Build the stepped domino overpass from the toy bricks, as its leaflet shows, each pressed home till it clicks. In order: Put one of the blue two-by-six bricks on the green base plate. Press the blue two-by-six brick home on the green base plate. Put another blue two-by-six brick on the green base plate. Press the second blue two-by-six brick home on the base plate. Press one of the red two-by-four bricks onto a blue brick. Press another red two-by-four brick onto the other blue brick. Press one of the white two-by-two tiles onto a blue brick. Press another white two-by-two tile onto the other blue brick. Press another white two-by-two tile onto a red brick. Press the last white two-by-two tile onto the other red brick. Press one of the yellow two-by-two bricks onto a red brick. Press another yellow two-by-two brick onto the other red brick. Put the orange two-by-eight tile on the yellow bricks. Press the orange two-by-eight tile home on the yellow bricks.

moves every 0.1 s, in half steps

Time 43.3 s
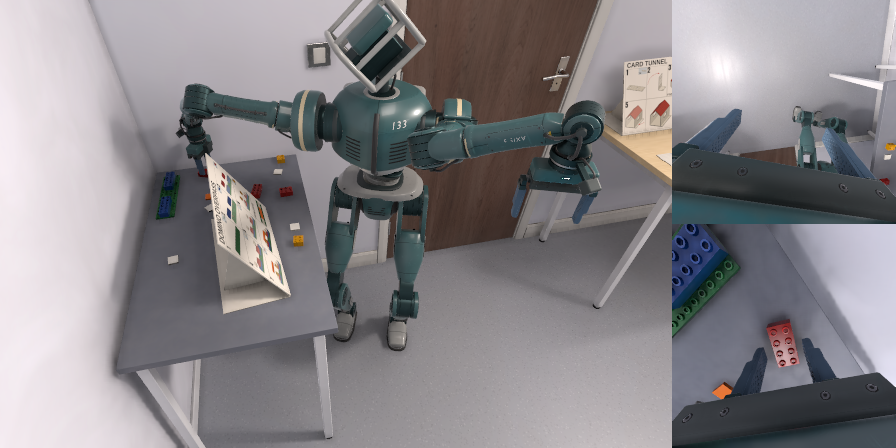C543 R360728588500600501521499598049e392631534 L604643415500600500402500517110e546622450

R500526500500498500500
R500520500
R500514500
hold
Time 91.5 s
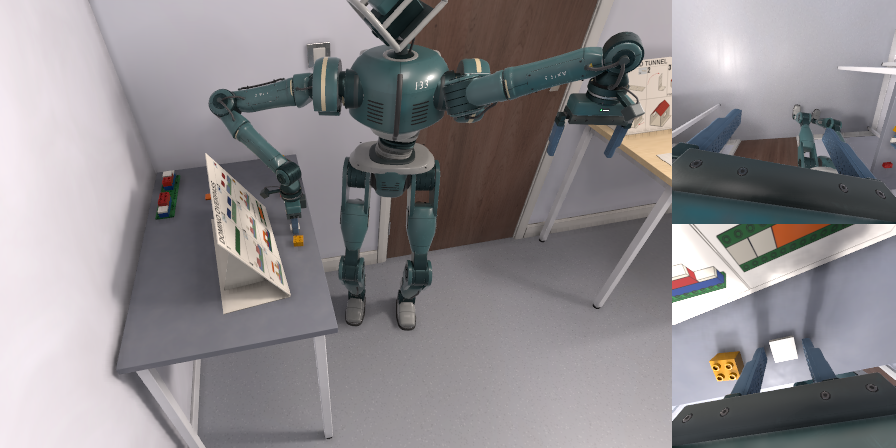C543 R455735510499600501480499598049e405644552 L628625447500600500400500508110e567604477

R500502500
R500500500500500500460
R500500500500500500460
R500500500500500500460
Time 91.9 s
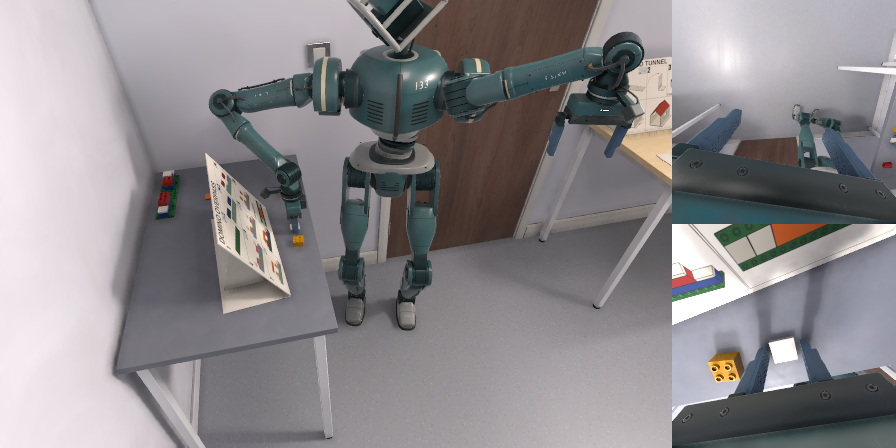C543 R455735510499600501480499598038e405644552 L628625447500600500400500508110e567604477

R500500500500500500462
hold
hold
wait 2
R494486507
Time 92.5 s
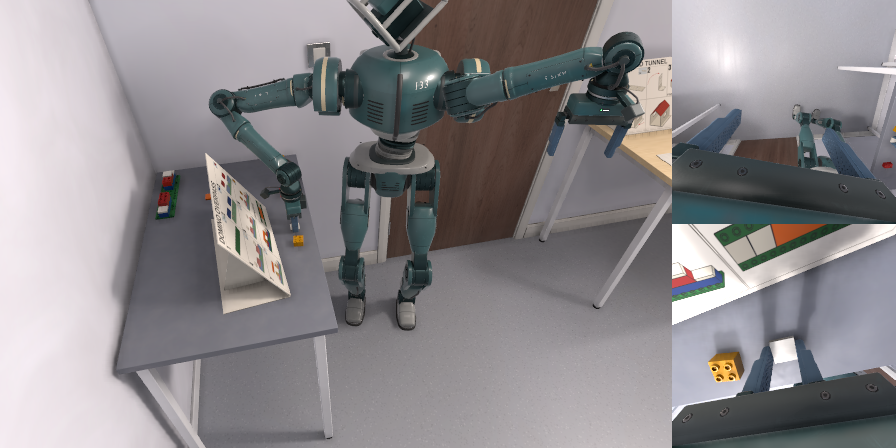C543 R455735510499600501480499598031e405644552 L628625447500600500400500508110e567604477

R484470518500498500500
R463454539498494499500
R445444559500494500500
R434440574500496500500
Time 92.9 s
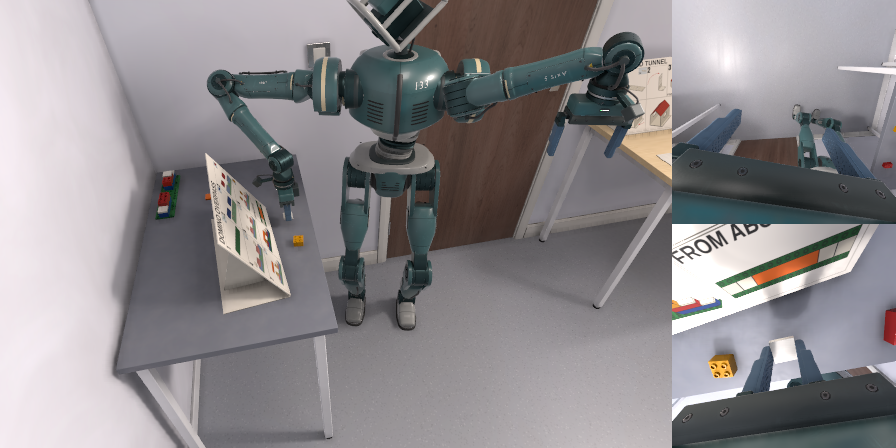C543 R447726517499600501477499597031e405629562 L628625447500600500400500508110e567604477

R428442581e540370591
R422446585502502501500
R420452585502504501500
R417456584502508501500
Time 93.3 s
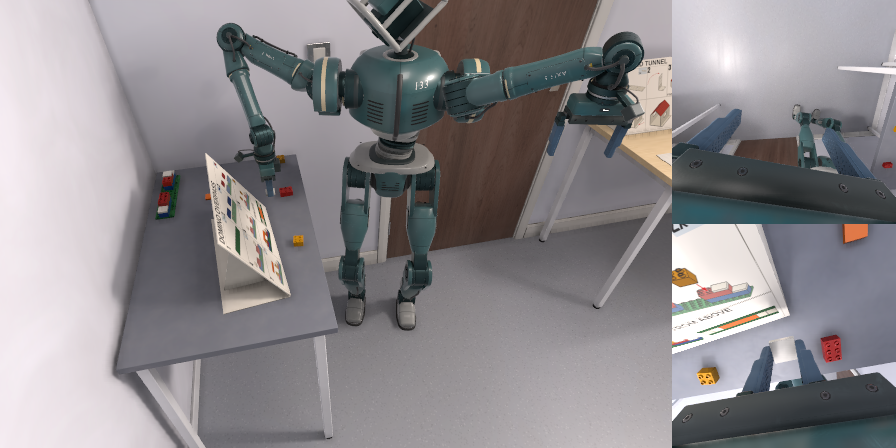C543 R431714535499600501478499598031e416601580 L628625447500600500400500508110e567604477

R413460581500514500500
R409464581500520500500e561442539
R404470578500526500500e547474545
R398476570500534500500e529500544
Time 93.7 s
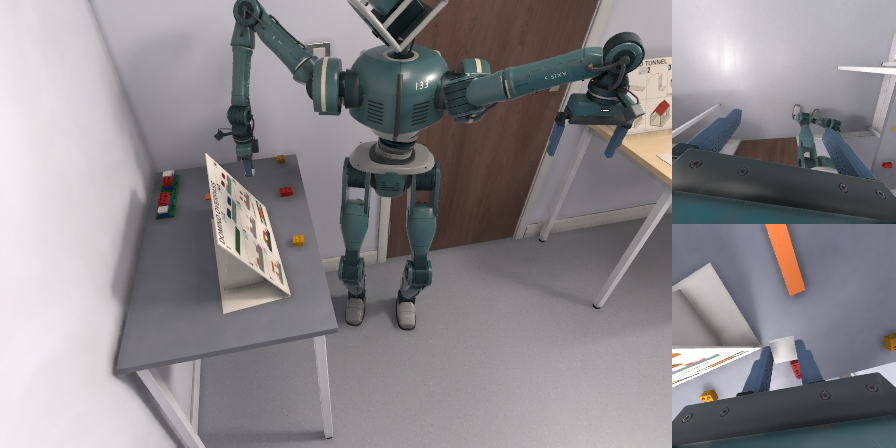C543 R411706553499600501493499600031e429587589 L628625447500600500400500508110e567604477

R394482560502540499500e512516537
R391490545502550499500
R388498527502556501500
R386504506502562501500
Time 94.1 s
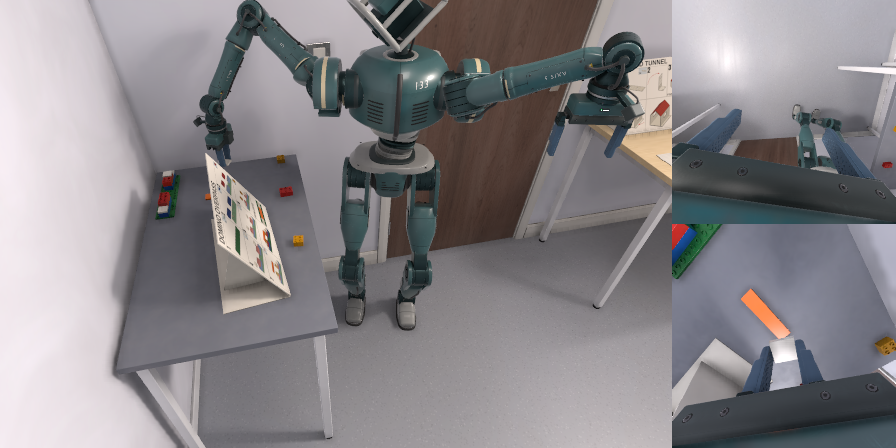C543 R388703563500600502529498596031e428593593 L628625447500600500400500508110e567604477

R385510487500564500500
R388516469499566502500
R394522456501564502500
R400526445501562502500
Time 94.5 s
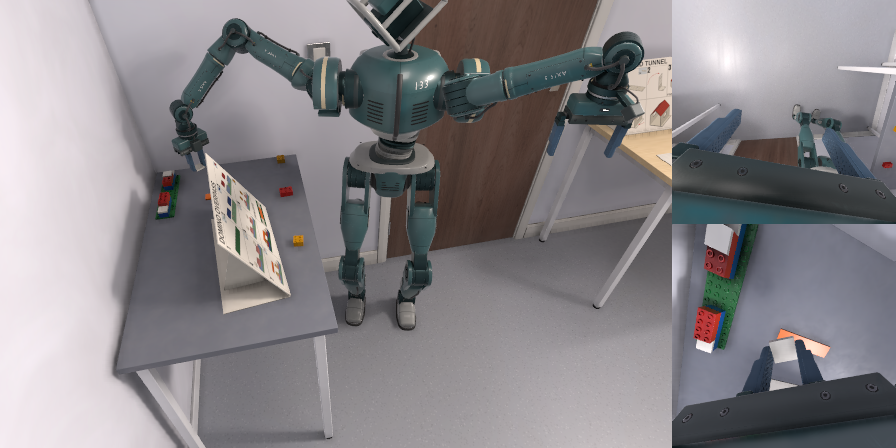C543 R364706557501600502570498571031e415604583 L628625447500600500400500508110e567604477

R402528435499560502500
R410530431499554502500
R418534432500548500500
R432536440502538501500
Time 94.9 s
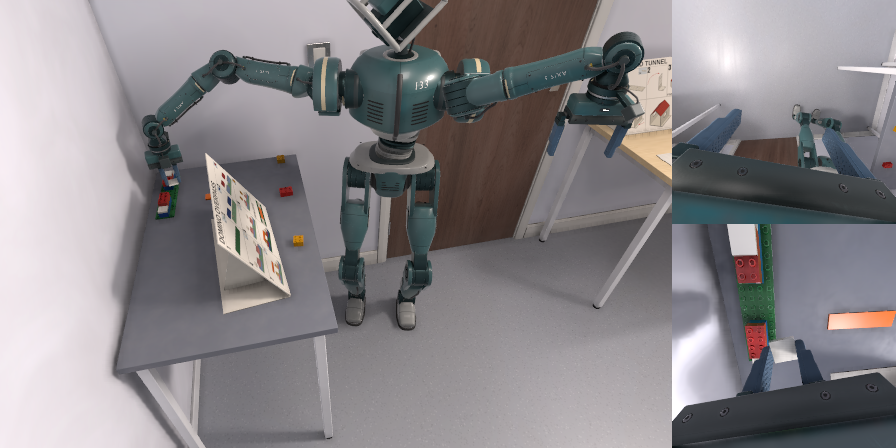C543 R344712543501600501593498537031e406623567 L628625447500600500400500508110e567604477

R446538450501530502500
R465536464501520502500
R483530480501510502500
R492518493501504502500
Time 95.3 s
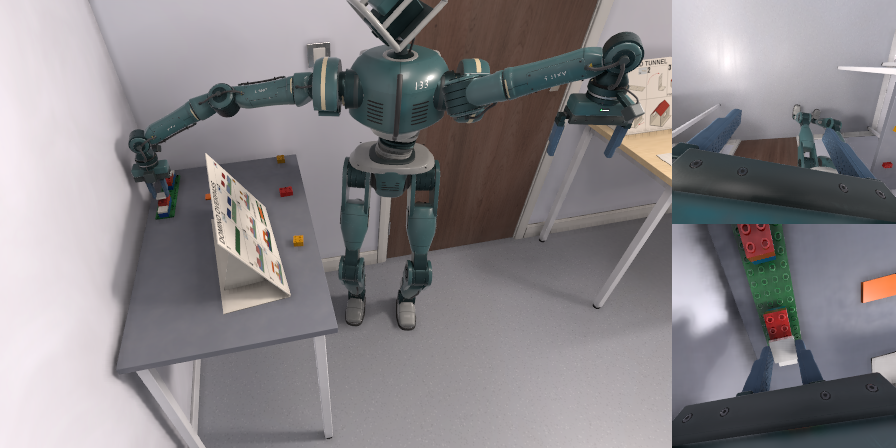C543 R336720535501600502598499522031e405641553 L628625446500600500400500508110e567604477

R496508499
R500502500500500500500
hold
R500500500
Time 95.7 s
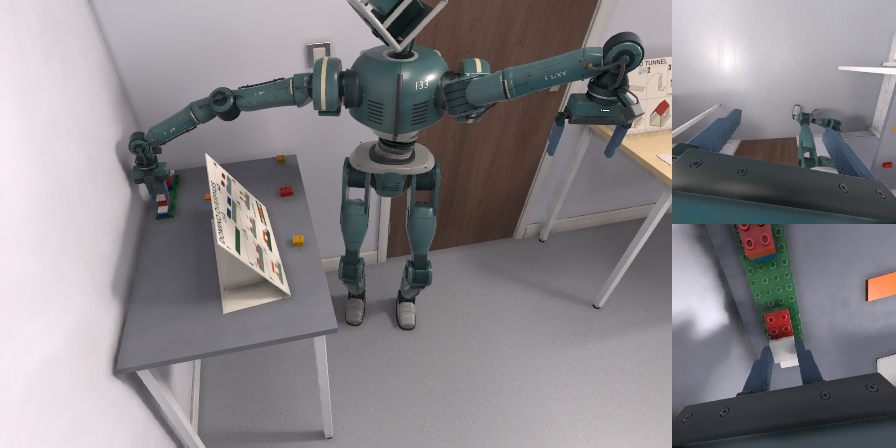C543 R336721535500600502598499521031e405642552 L628625447500600500400500508110e567604477

R500504500
R502508501
R502510501
R500508500
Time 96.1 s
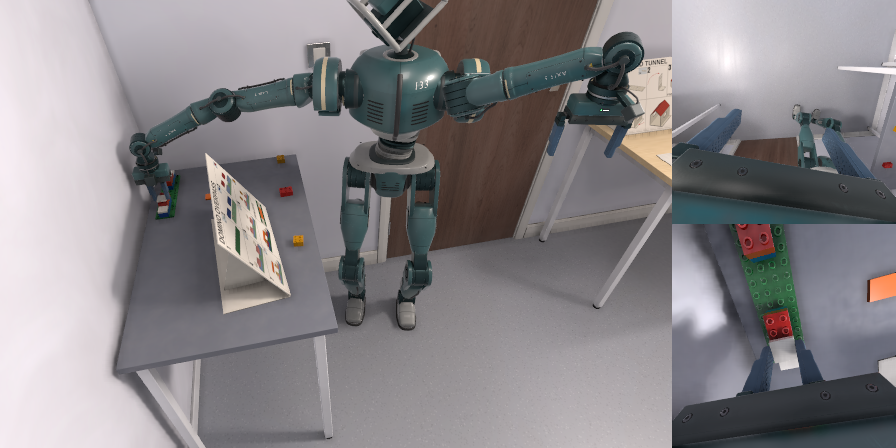C543 R336722535500600502598499521031e405643551 L628625447500600500400500508110e567604477

R500514500
R500524500
R500526500499500502500
hold
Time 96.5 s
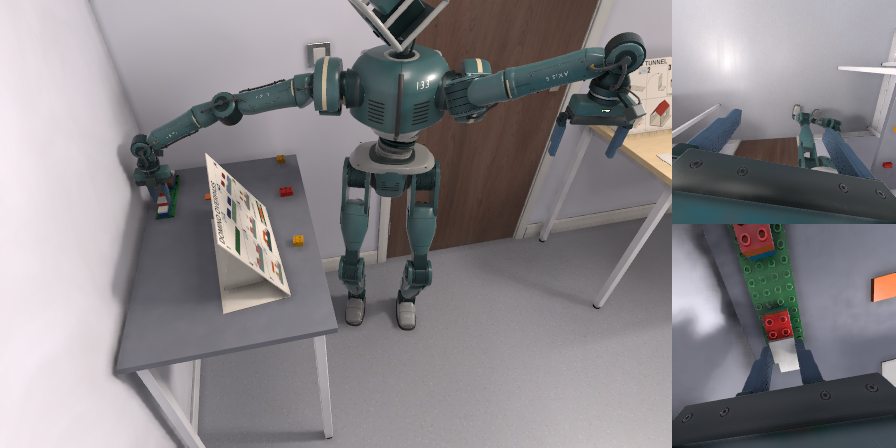C543 R336723535499600501598501521031e405646550 L629626447499600500400499508110e567604477

R501514498
R501504498
R500502500
R500500500
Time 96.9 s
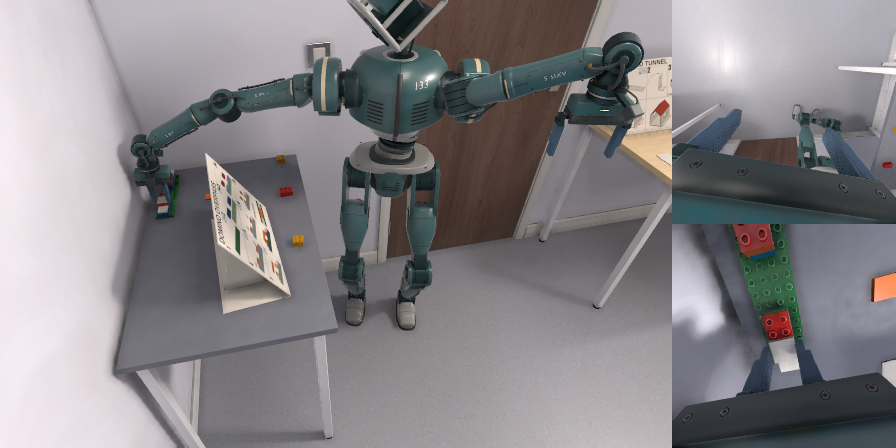C543 R336723535499600501598500521031e405644552 L628625447500600500400500508110e567604477

hold
hold
R500500500501500498518
hold
hold
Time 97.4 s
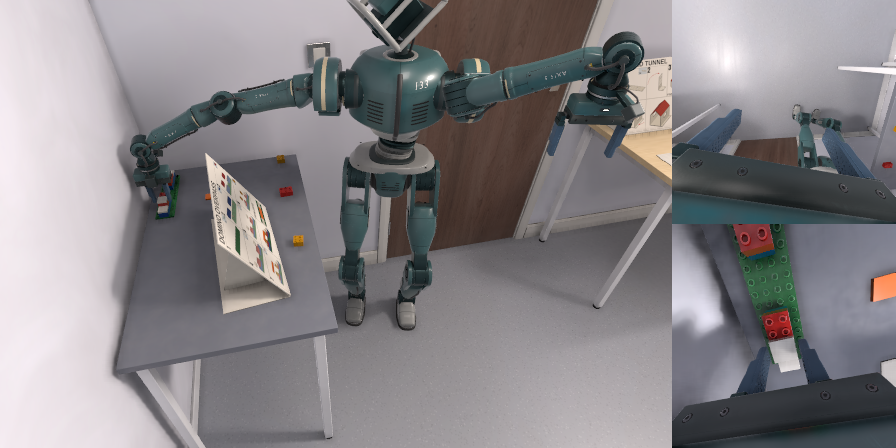C543 R336723535500600501598500521044e405645550 L628625447500600500400500508110e567604477

hold
R502494501
R503478503500498500500
R508460509500492500500
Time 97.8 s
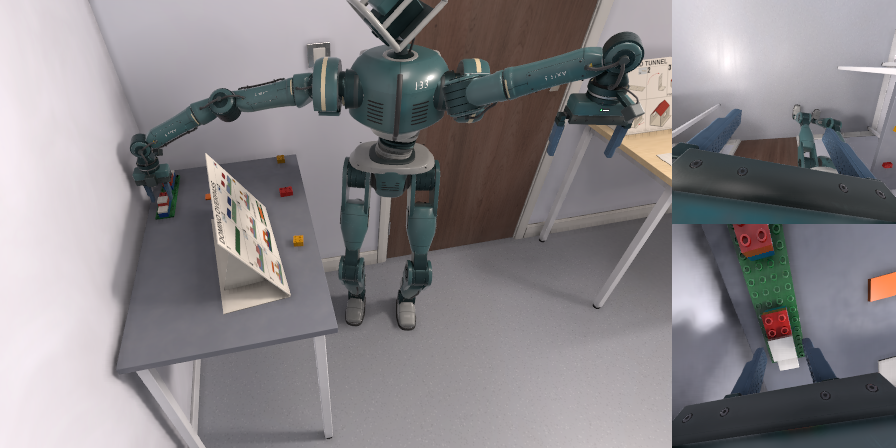C543 R336722535500600502598499522049e405642553 L628625447500600500400500508110e567604477

R522444517499480502500
R539434524500470500500
R555434533500456500500e518400580
R573442543500442500500e528402581
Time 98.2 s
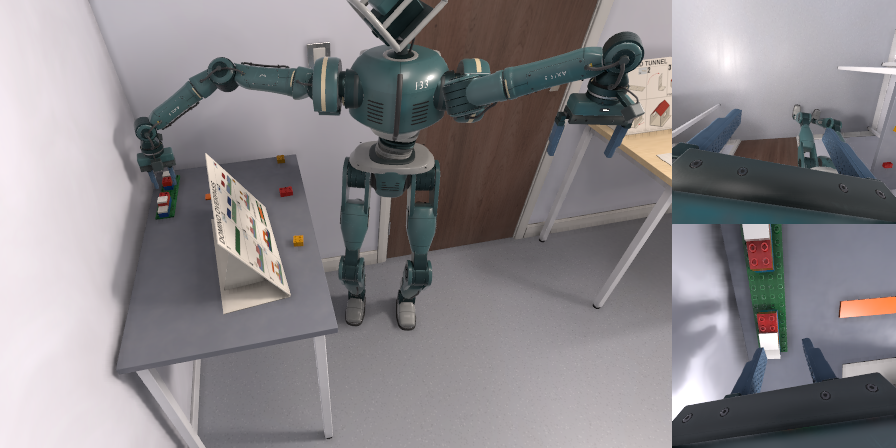C543 R344708540499600502591500542049e406622567 L628625447500600500400500508110e567604477

R588454549501430498500e541408581
R594466549501424498500
R598478544501422498500
R599488540501420498500
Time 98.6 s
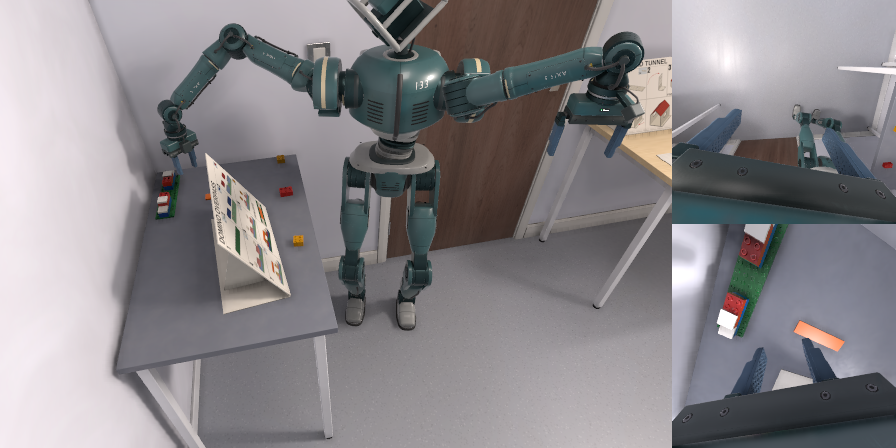C543 R363701550499600502556499583049e416604584 L628625447500600500400500508110e567604477

R602496535501420498500
R607504528501420498500
R610514516502422499500
R611520506502424499500
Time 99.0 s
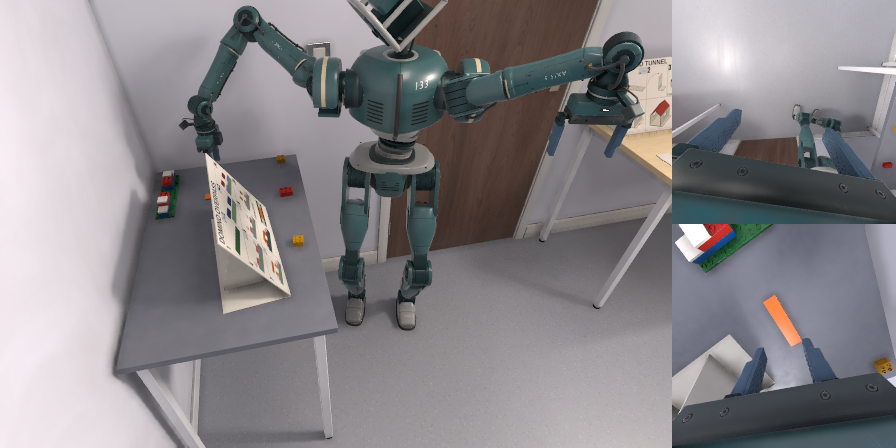C543 R386701556499600502499498600049e426595594 L628625447500600500400500508110e567604477

R615528493501430498500e521484515
R615532478501440498500e505492497
R612536460501450498500e482498476
R608540445501462498500e461516461
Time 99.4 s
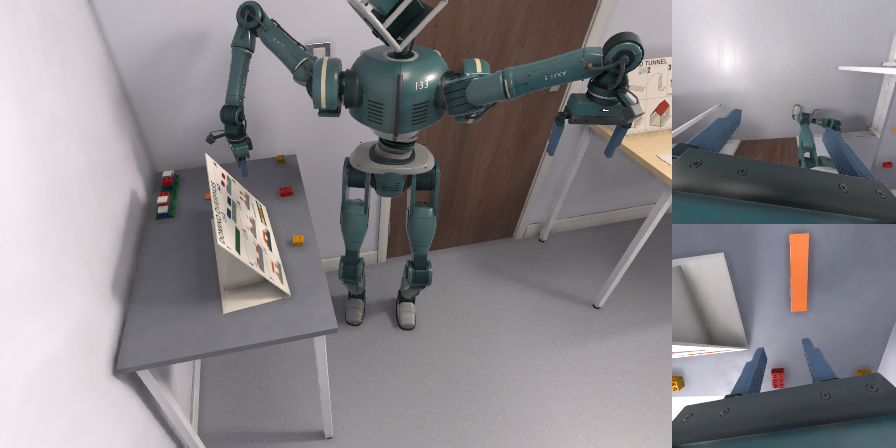C543 R411708552499600502454498589049e427593593 L628625447500600500400500508110e567604477

R602540432501476498500e446540457
R597538420500488500500e437568452
R587534411498500499500e434590447
R581532405498510499500
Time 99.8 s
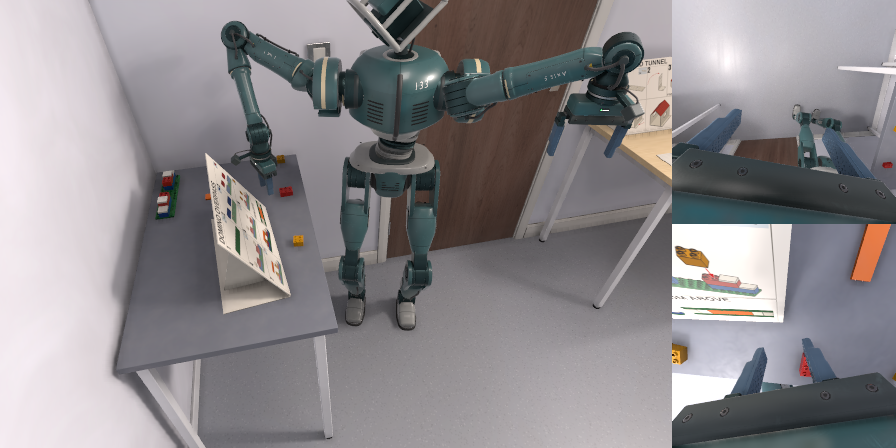C543 R432716535499600502445498583049e414607582 L628625447500600500400500508110e567604477

R575530401500518500500
R573528396500526500500
R569524395498534499500
R565520394498538499500
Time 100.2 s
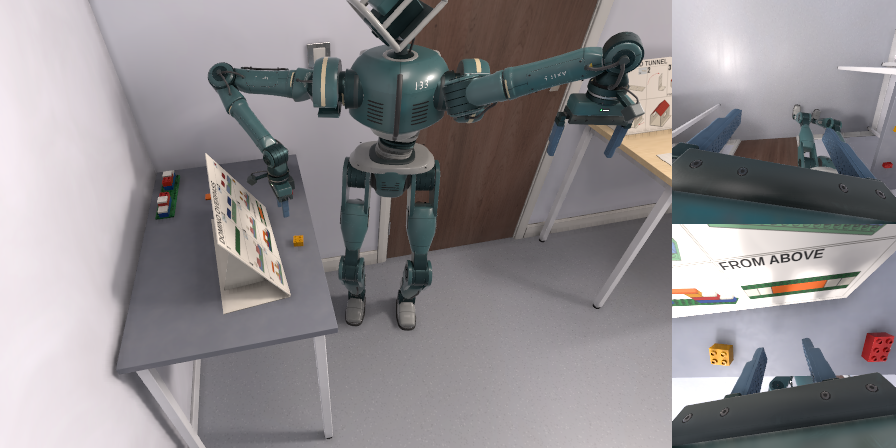C543 R447722513499600502461498592049e404631561 L628625447500600500400500508110e567604477

R559516401500538500500
R549514414500536500500
R536510436498528499500
R523508457498520499500
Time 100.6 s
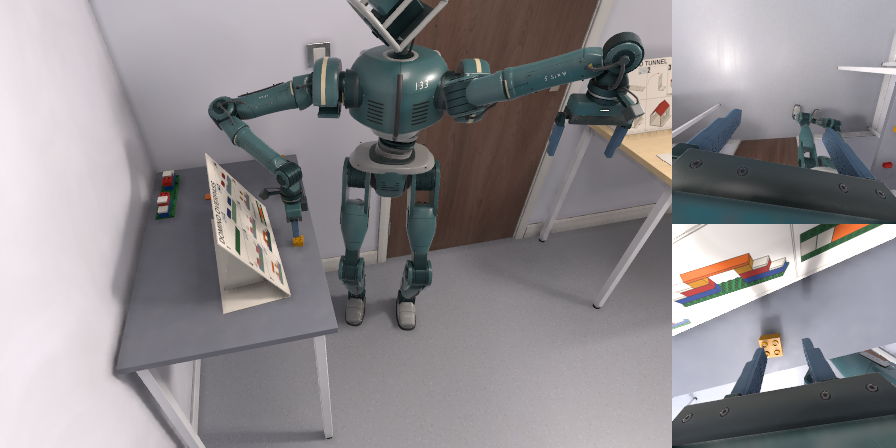C543 R458726494499600502486498599049e407647542 L628625446500600500400500508110e567604477

R513506479
R504504493500504500500
hold
hold
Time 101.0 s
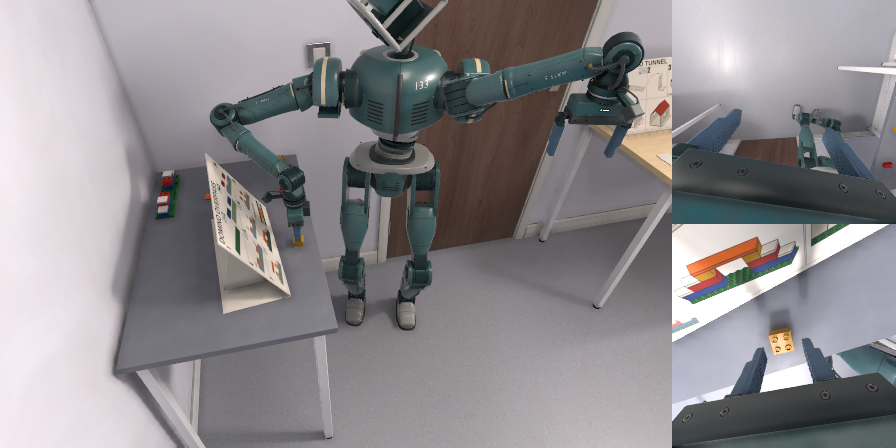C543 R460727491499600502491498600049e408650539 L628625447500600500400500508110e567604477

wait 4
R498500499
hold
hold
hold
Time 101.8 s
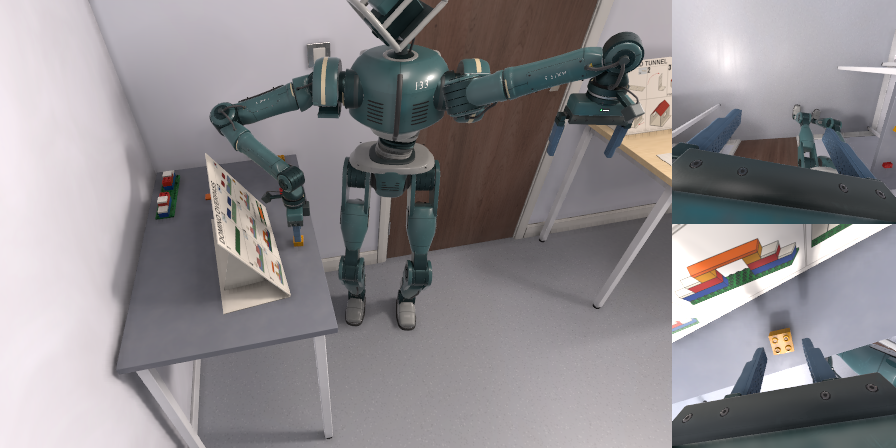C543 R459727491499600502491498600049e407649539 L628625447500600500400500508110e567604477

R501510498
R499520498498502501500
R499528498
R501528496
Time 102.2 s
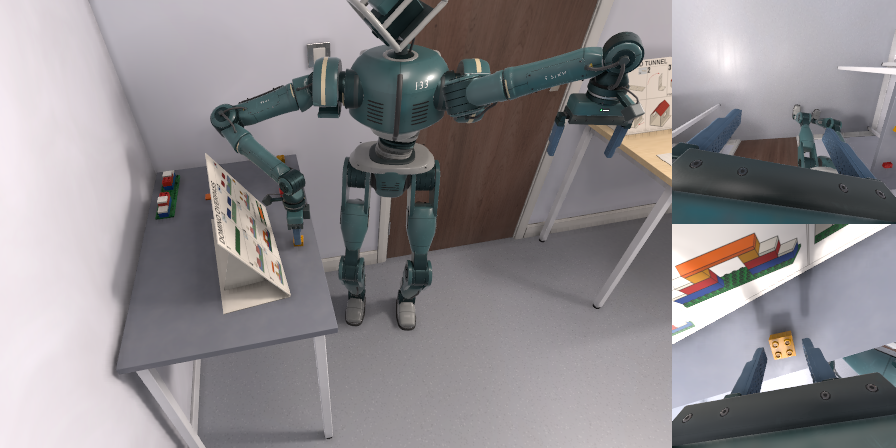C543 R459730491499600501491499600049e408651539 L628625447500600500400500508110e567604477

R501522498
R500514500
R500508500
hold
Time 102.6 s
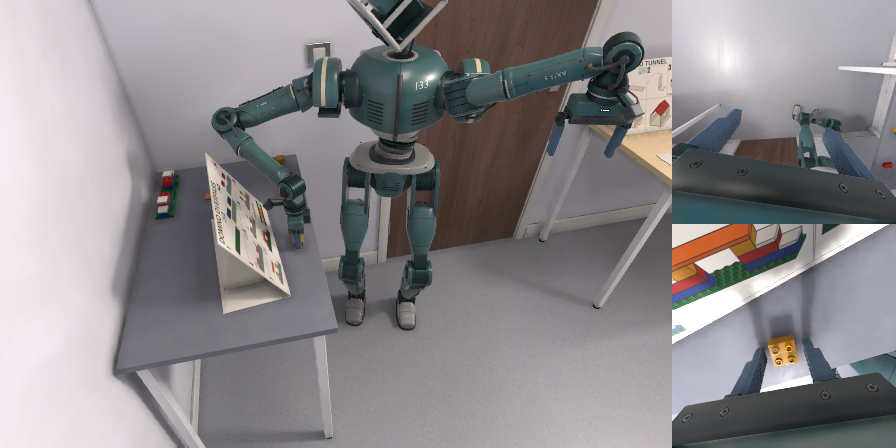C543 R459734491499600501491499600049e409652538 L628625447500600500400500508110e567604477

hold
R500500500500500500460
R500500500500500500460
R500500500500500500460
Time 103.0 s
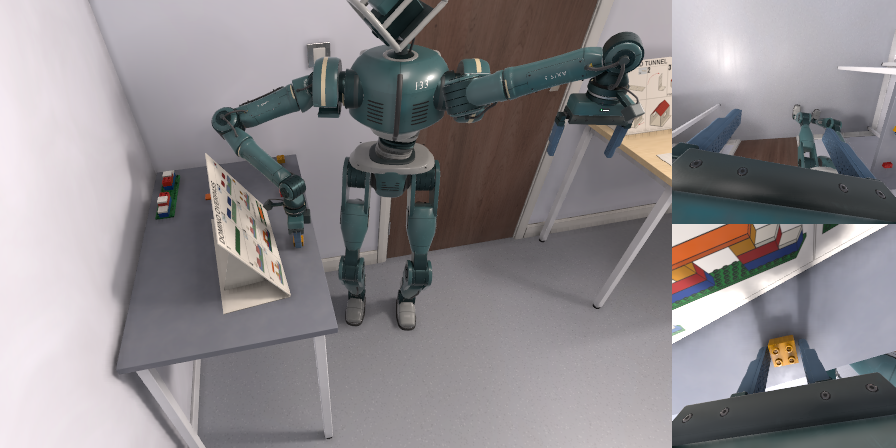C543 R459734491499600501492499600035e409653538 L628625447500600500400500508110e567604477

R500500500500500500465
hold
hold
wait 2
R495488511500498500500
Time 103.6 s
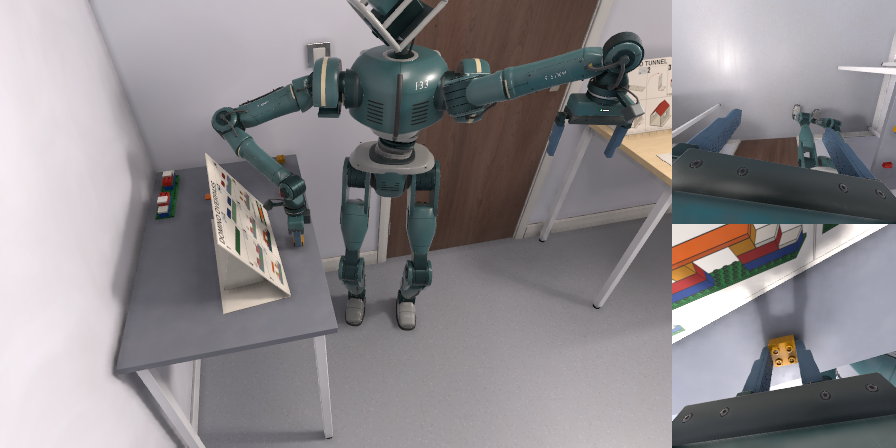C543 R459734491499600501491499600031e409653538 L628625447500600500400500508110e567604477

R486476525500496500500
R470468552500492500500
R456466577500488500500
R446466597500486500500
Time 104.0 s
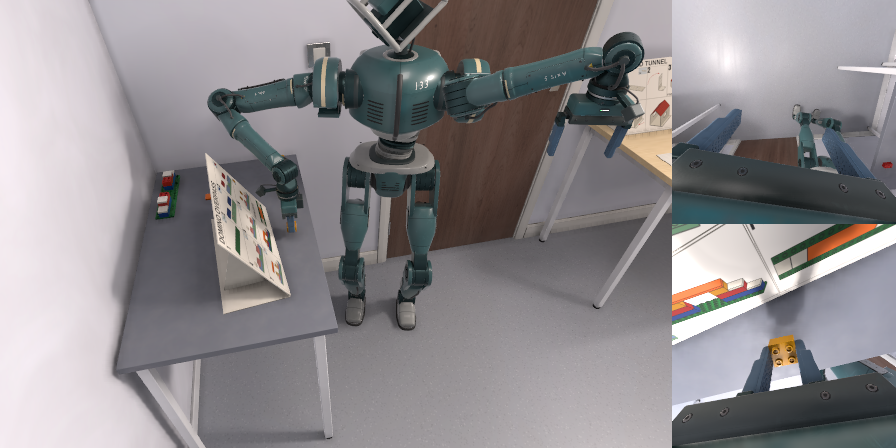C543 R452727504499600500484500599031e405643549 L628625447500600500400500508110e567604477

R442470604500488500500
R439472605502492499500e512390606
R438472605502494499500e530392603
R436474604
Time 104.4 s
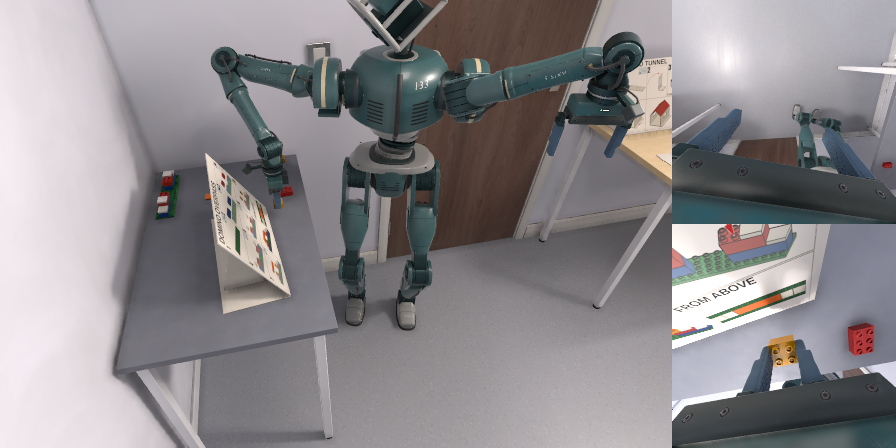C543 R439720527500600501478499598031e407619572 L628625447500600500400500508110e567604477

R432476601500502500500
R427476599500508500500
R421476596502514501500
R414476587502520501500e554430529
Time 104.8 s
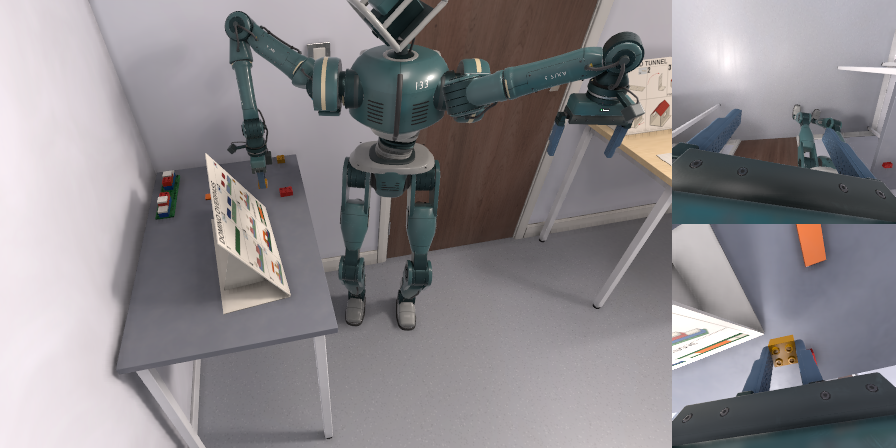C543 R423715548500600501486499599031e420597586 L628625447500600500400500508110e567604477

R408476579502526501500e545450524
R400478568501536502500e532476526
R394480556499544502500e518502530
R389484538500552500500e503520526
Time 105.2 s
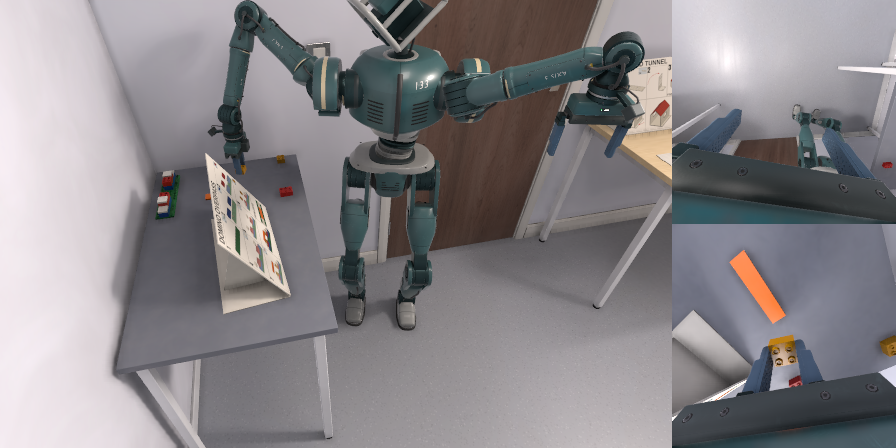C543 R400710562499600501515499599031e427592592 L628625447500600500400500508110e567604477

R385486522500558500500
R384490503500560500500
R384494488500560500500
R386500476502562501500
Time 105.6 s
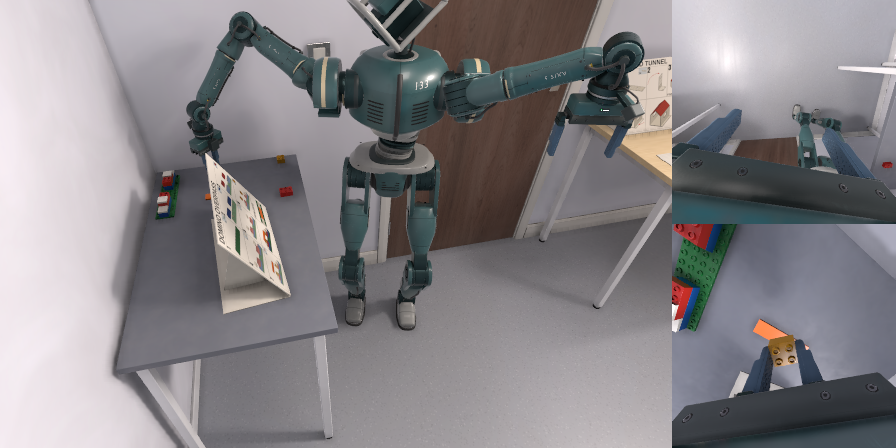C543 R375708562500600502557499582031e422599591 L628625447500600500400500508110e567604477

R388504469501562502500
R391508461499560502500
R392512457499558502500
R399518455501552502500
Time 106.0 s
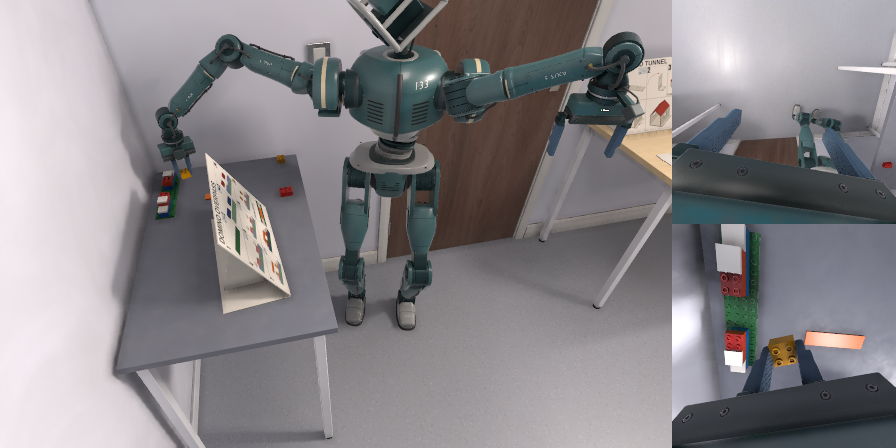C543 R352710553500600502587499549031e411612579 L628625447500600500400500508110e567604477

R407522455501546502500
R420526460500538500500
R439530467500530500500
R456532474501522502500
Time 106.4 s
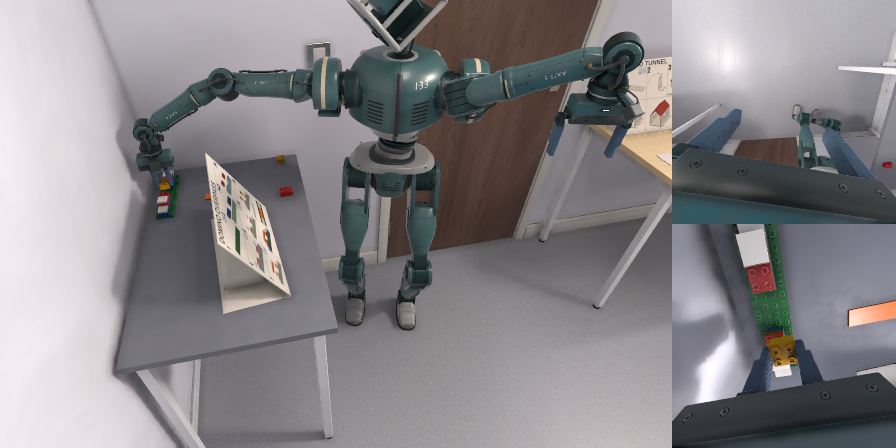C543 R336715545500600502597499525031e405631562 L628625447500600500400500508110e567604477

R473530486501512502500
R487522494
hold
hold
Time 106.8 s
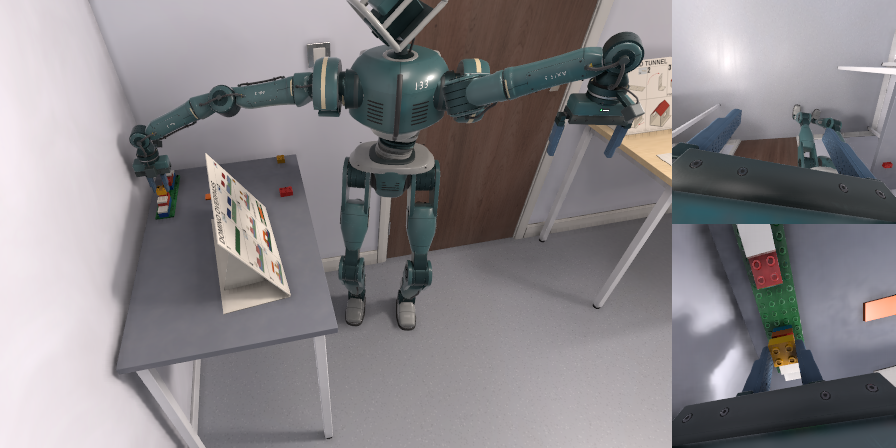C543 R334719543500600502598500521031e405641554 L628625447500600500400500508110e567604477

hold
hold
R500504500500502500500
R500508500
R502508501
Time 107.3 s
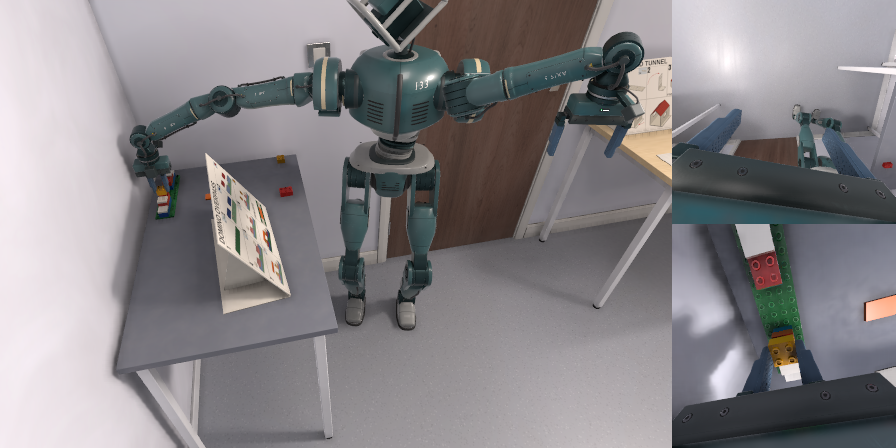C543 R334720543500600502598500521031e405642553 L628625447500600500400500508110e567604477

R502506499
hold
R501502498
R501504498
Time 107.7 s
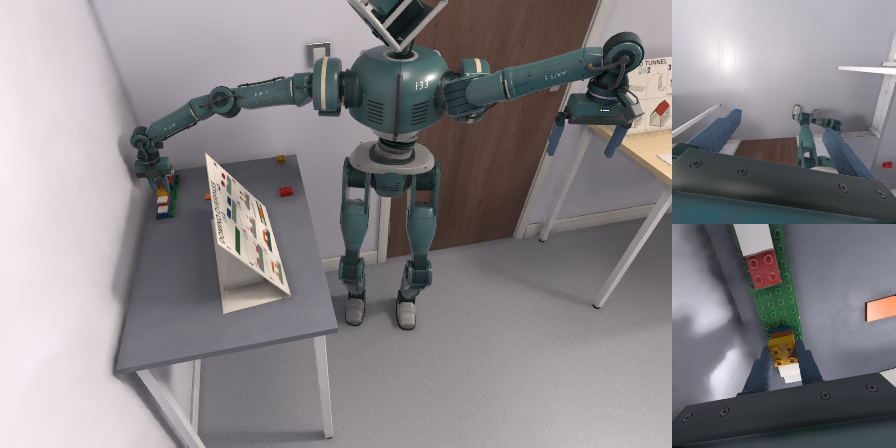C543 R334721543500600502598500521031e405642553 L628625447500600500400500508110e567604477

R501506498
R500516500
R500526500
R500526500
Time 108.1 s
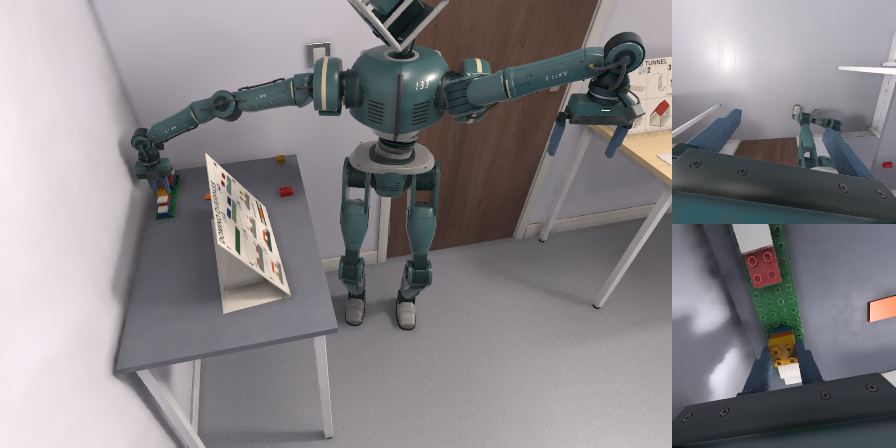C543 R334722543499600502598500520031e405645551 L629626447500600500400500508110e567604477

hold
R501512498
R501504498
R501502498
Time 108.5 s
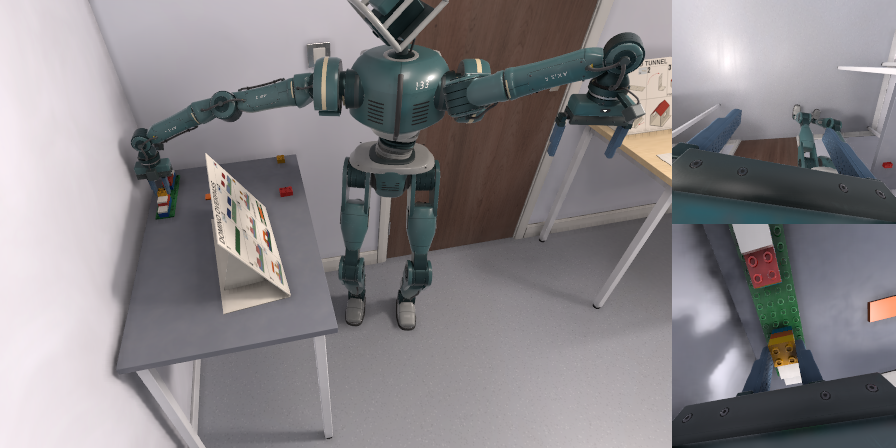C543 R334722543499600502598500520031e405644552 L628626447500600500400500508110e567604477

R500502500
hold
hold
R500502500500500500518
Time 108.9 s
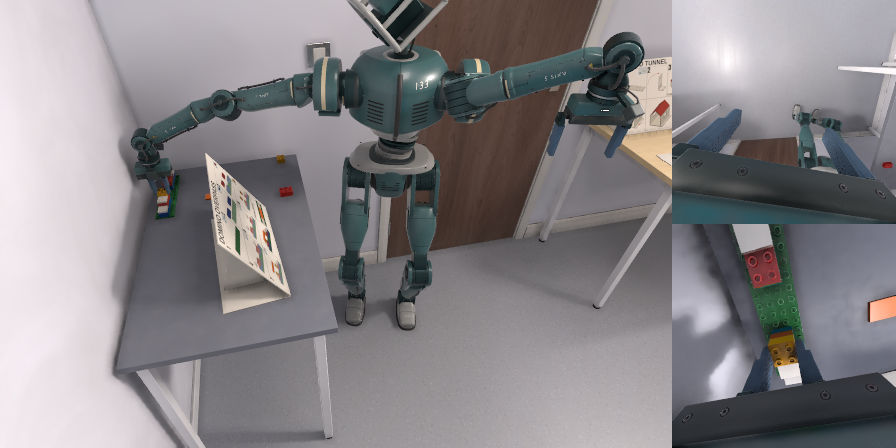C543 R334722543499600502598500520031e405644552 L628625447500600500400500508110e567604477

hold
hold
hold
R500496500
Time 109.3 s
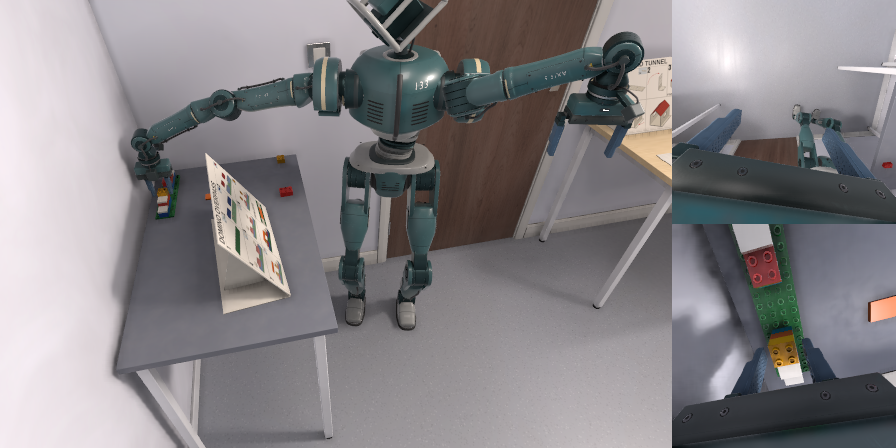C543 R334722543499600502598500520049e405644552 L628625447500600500400500508110e567604477

R502484501
R504466501
R514440502
R524420503
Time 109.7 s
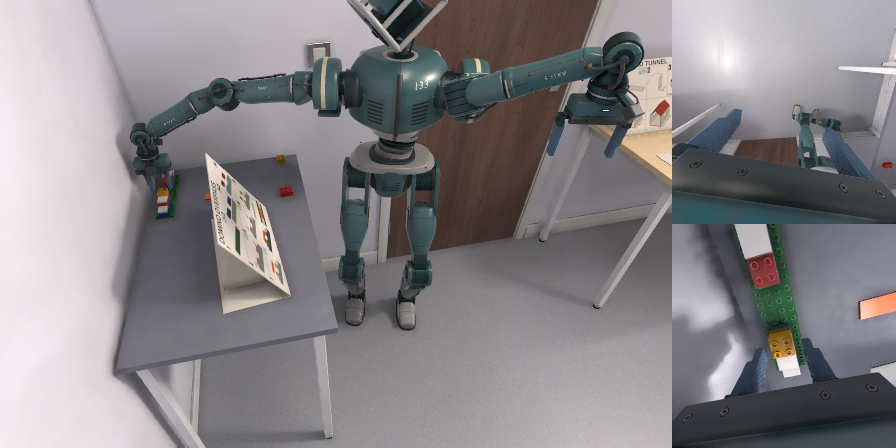C543 R335715543499600502598500520049e404634559 L628625447500600500400500508110e567604477

R543430509
R567458512e523422582
R576484510
R560502508
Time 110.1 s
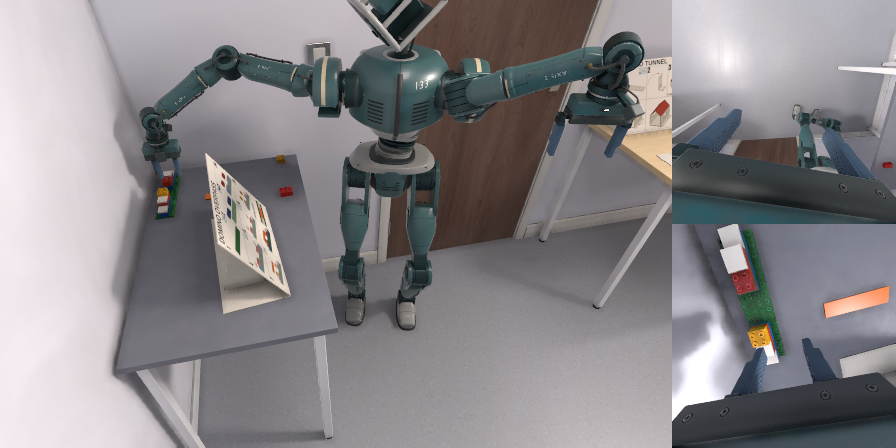C543 R348704545499600502598501520049e409617575 L628625447500600500400500508110e567604477

R538512505
R518510501
hold
hold
hold
